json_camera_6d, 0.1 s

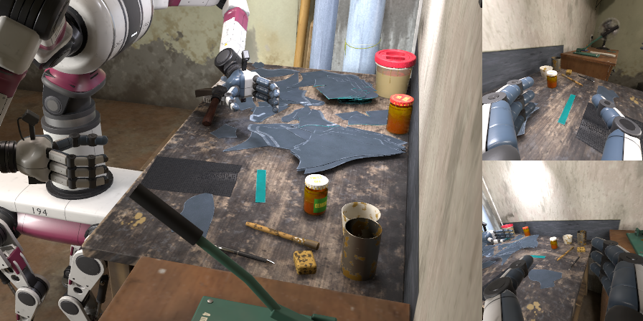R -270 -11 1114, 98 -3 21, 19 50 -84, 93, tips 0 -58 145, 23 53 147, 0 53 147, -23 53 147. L 38 -149 1536, 30 57 -76, -95 16 -26, 93, tips 0 57 145, 23 -53 147, 0 -53 147, -23 -53 147. Camera 771, 1 -88 -48
{"right": {"position": [-0.270, -0.011, 1.114], "rotation": [0.084, -0.864, -0.496, 0.194, 0.502, -0.843], "gripper": 0.093, "thumb": [0.000, -0.058, 0.145], "index": [0.023, 0.053, 0.147], "middle": [0.000, 0.053, 0.147], "ring": [-0.023, 0.053, 0.147]}, "left": {"position": [0.038, -0.149, 1.536], "rotation": [0.028, -0.805, -0.593, -0.954, 0.156, -0.258], "gripper": 0.093, "thumb": [0.000, 0.057, 0.145], "index": [0.023, -0.053, 0.147], "middle": [0.000, -0.053, 0.147], "ring": [-0.023, -0.053, 0.147]}}

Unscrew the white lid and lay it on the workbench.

{"right": {"position": [-0.270, -0.011, 1.114], "rotation": [0.084, -0.864, -0.496, 0.195, 0.502, -0.842], "gripper": 0.087, "thumb": [0.000, -0.055, 0.145], "index": [0.023, 0.052, 0.147], "middle": [0.000, 0.052, 0.147], "ring": [-0.023, 0.052, 0.147]}, "left": {"position": [0.062, -0.115, 1.504], "rotation": [0.055, -0.795, -0.604, -0.930, 0.178, -0.320], "gripper": 0.087, "thumb": [0.000, 0.054, 0.144], "index": [0.023, -0.052, 0.147], "middle": [0.000, -0.052, 0.147], "ring": [-0.023, -0.052, 0.147]}}
